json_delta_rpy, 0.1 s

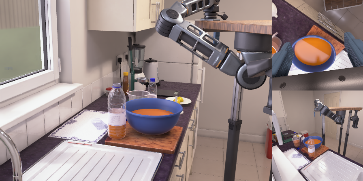R 207 -374 1397, 0 0 -100, -1 100 0, 94. Camera 1347 880 1565, -48 -84 -25, -87 49 2

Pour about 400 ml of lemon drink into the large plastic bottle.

{"arm": {"position": {"x": 1.5, "y": -3.3, "z": -3.7}, "rotation": {"roll": -0.1, "pitch": 0.5, "yaw": 1.6}, "grip": 0.96}}
